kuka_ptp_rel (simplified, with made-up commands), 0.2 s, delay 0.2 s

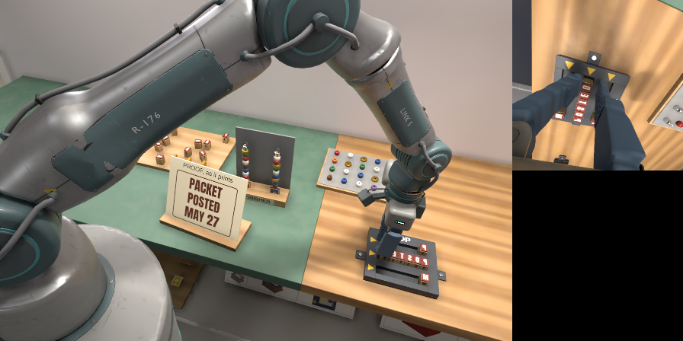R joints 69 55 86 3 38 36, 267 -583 56, 3 0 -100, 96 -29 3, 26. Torso joints 294. Base. Camera -249 -298 686, 76 0 -65, 2 -100 2

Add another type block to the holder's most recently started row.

PTP_REL {A1 -4.34, A2 0.57, A3 -4.92, A4 -0.34, A5 4.28, A6 3.98}
